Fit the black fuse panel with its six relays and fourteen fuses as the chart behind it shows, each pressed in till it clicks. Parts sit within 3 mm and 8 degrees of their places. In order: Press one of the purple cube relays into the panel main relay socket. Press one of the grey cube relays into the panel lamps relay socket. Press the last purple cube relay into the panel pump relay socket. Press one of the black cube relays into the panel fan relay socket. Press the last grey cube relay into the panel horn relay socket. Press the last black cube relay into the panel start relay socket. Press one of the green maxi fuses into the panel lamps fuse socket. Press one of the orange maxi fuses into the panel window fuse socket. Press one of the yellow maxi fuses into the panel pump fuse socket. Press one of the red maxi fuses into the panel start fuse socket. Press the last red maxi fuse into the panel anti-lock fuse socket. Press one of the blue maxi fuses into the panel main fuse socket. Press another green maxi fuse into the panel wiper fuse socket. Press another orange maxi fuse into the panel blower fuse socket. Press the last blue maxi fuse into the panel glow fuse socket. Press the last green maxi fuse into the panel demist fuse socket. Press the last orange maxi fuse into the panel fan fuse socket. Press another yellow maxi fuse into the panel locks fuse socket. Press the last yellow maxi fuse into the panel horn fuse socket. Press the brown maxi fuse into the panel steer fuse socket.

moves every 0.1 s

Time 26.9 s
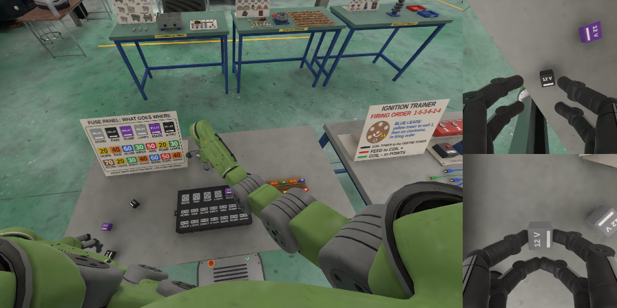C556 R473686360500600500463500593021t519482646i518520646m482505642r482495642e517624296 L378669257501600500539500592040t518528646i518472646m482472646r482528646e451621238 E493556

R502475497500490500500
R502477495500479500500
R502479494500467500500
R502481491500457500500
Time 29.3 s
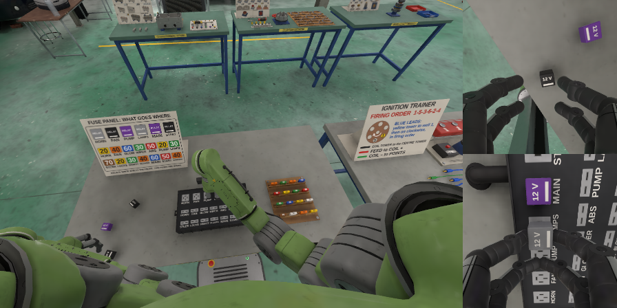C556 R482678320500600500513500401021t519483646i518520646m482505642r482495642e533636267 L378669257501600500539500592040t518528646i518472646m482472646r482528646e451621238 E493556

hold
hold
R501500500
R501501500
R501503500
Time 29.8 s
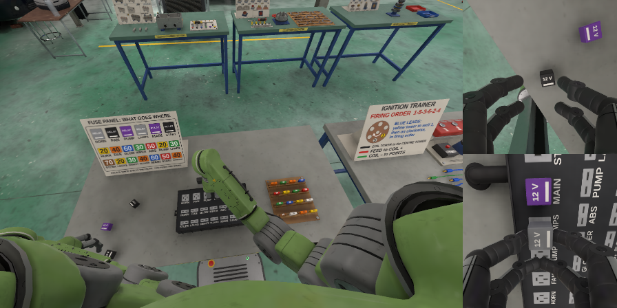C556 R482678320500600500513500401021t519483646i518520646m482505642r482495642e533636267 L378669258501600500539500592040t518528646i518472646m482472646r482528646e451621238 E493556

R501504500
R501505499
R501505499
R501505499
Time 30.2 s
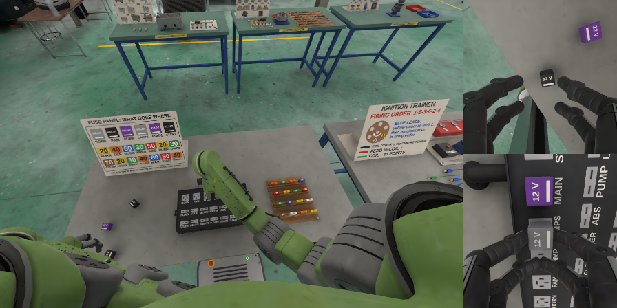C556 R481680321500600500513500401021t519483646i518520646m482505642r482495642e533636267 L378669258501600500539500592040t518528646i518472646m482472646r482528646e451621238 E493556

R501507499
R502508499
R502509499
R502510499
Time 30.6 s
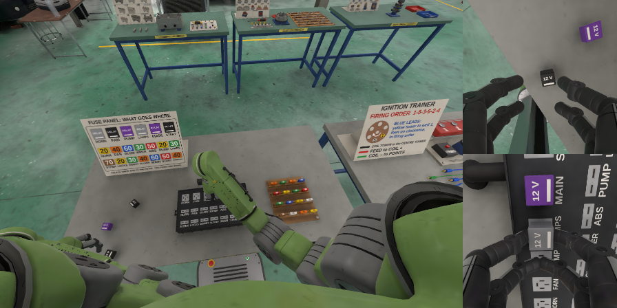C556 R481682321500600500513500401021t519483646i518520646m482505642r482495642e533637267 L378669258501600500539499592040t518528646i518472646m482472646r482528646e451621239 E493556

R502512499
R502513499
R502510499
hold
hold
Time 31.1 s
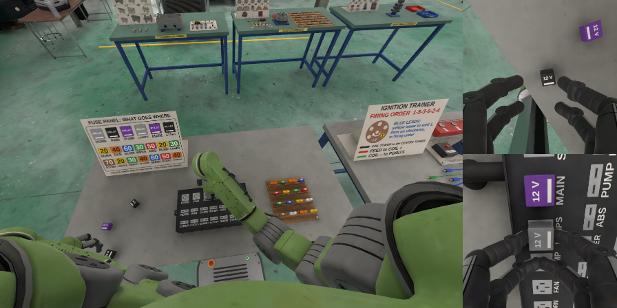C556 R481683321500600501512501401021t519483646i518520646m482505642r482495642e533637268 L378669258500600500539499592040t518528646i518472646m482472646r482528646e450621239 E493556

R502507499t500514495i500479493m500488494r500512494 L499502507500490500500
R502504499t500499500i500499500m500499500r500501500 L497505512499479500500
R501502499i500501500m500501500r500499500 L496506516499467500500
R501499500t500499500i500501500m500501500r500499500 L496506517500458500500
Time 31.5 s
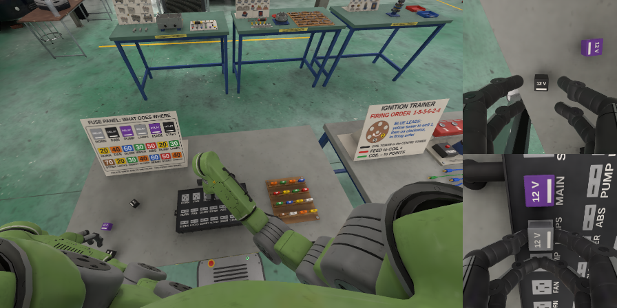C556 R481683321501600500513500401024t519481646i518522646m482506643r482493643e533637267 L377671261501600500519500598040t518528646i518472646m482472646r482528646e448623239 E493556

R501489500t500499500i500501500m500501500r500499500 L496505517500454501500
R504480500t500498500i500501500m500502500r500498500 L496504516500453501500
R517478503t500492500i500507500m500515502r500486502 L495503516500453500500
R533482507t500502501i500501500m500509504r500491504 L494503516501453500500
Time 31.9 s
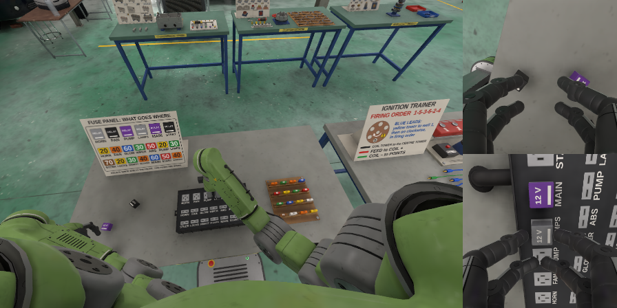C556 R484676322500600500513500401031t519478646i518525647m482511644r482489643e535635267 L374673269501600499446501584040t518528646i518472646m482472646r482528646e444628241 E493556

R545490510t500504500i500494499m500501502r500499502 L494504516501453501500
R552496513t500513496i500480494m500484495r500516495 L493503515500452501500
R555499514t500502500i500497500m500501500r500500501 L493502514500452500500
R556500514t500500501i500498502 L492502513500453500500
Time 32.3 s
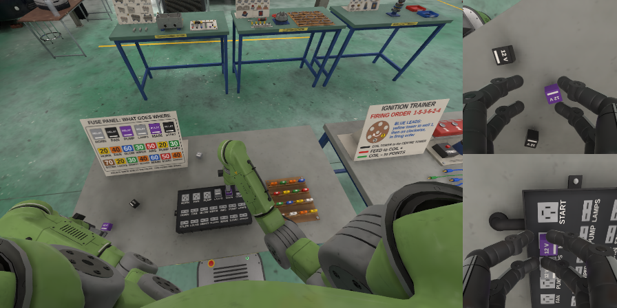C556 R504674327499600500513500401013t519486645i518515644m482508644r482492644e542634263 L371675276500600500404500529040t518528646i518472646m482472646r482528646e438632244 E493556

R556500513r500491503 L492502512500453500500
R556500512i500499501 L492502510500453501500
R556499511 L493503509500453501500
R556499510 L494503508500453500500
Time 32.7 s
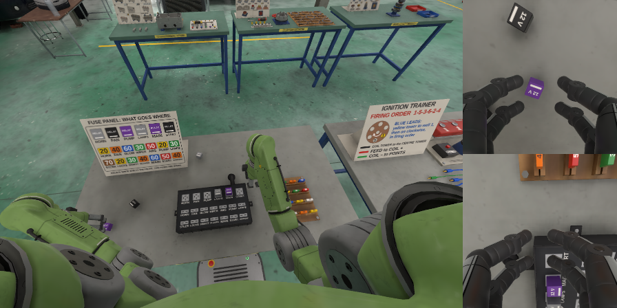C556 R528673333499600500513500401018t519483646i518517647m482517646r482483647e547633261 L367676281500600499408500461040t518528646i518472646m482472646r482528646e433634247 E493556

R557499509 L494504506501452500500
R557498508 L495505505500453501500
R557498507 L496506504500453501500
R557497506 L497506503500454500500
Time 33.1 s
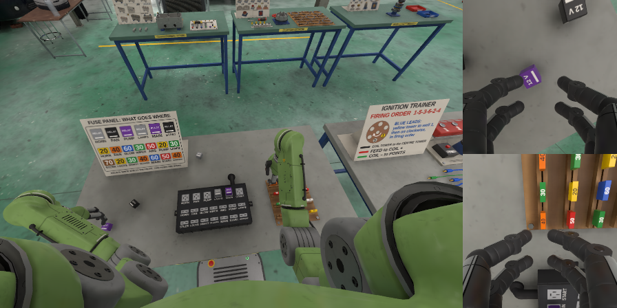C556 R551673336499600500513500401018t519483646i518517647m482517646r482483647e550631263 L365679283500600499455499411040t518528646i518472646m482472646r482528646e430637249 E493556

R557497505 L498507503501463500500
R557496504 L499508503500473501500
R557496504 L500508505500485500500
R557496504 L500506506
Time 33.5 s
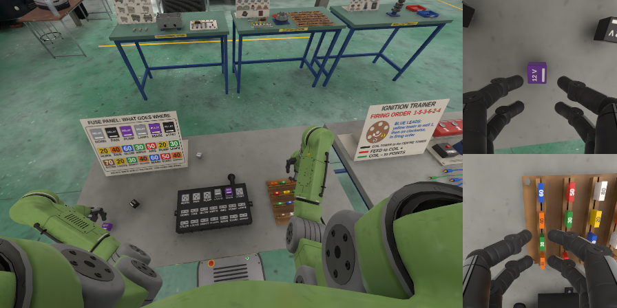C556 R575671339499600500513500401018t519483646i518517647m482517646r482483647e555629268 L364682285500600500495500400040t518528646i518472646m482472646r482528646e429639250 E493556

R557496504
R556496503
R549496502 L501500499
R538497502
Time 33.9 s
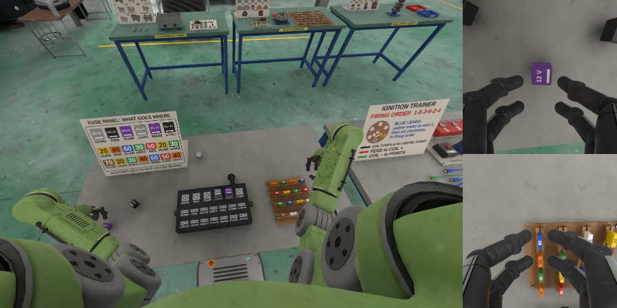C556 R597670340499600500513500401018t519483646i518517647m482517646r482483647e563626274 L364683286501600500495500400040t518528646i518472646m482472646r482528646e429639250 E493556

R525498501
R515498500
R507498500
hold
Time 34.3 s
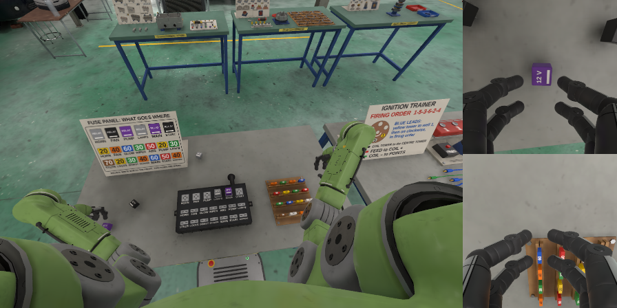C556 R605669341500600500513500401018t519483646i518517647m482517646r482483647e566624277 L364683286500600500495500400040t518528646i518472646m482472646r482528646e429639250 E493556

R500500499
hold
hold
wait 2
R499500498
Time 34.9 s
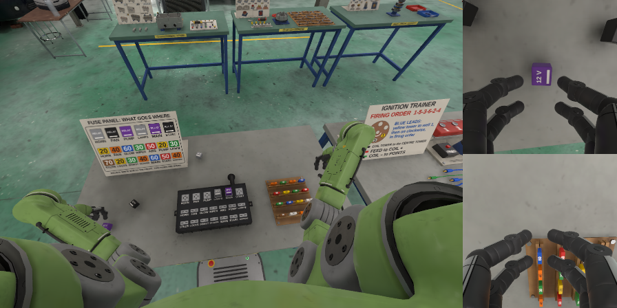C556 R605669341500600500513500401018t519483646i518517647m482517646r482483647e566624277 L364683286500600500495500400040t518528646i518472646m482472646r482528646e429639250 E493556

hold
hold
hold
L500505498500499501500
